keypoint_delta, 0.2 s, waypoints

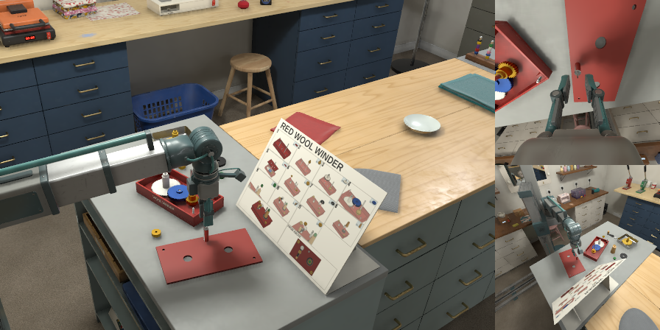R -80 894 1073, 0 100 0, 34 0 -94, 27. Base. Camera 986, 2 56 83, 100 -4 0

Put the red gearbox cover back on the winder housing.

R500515500 B500500500
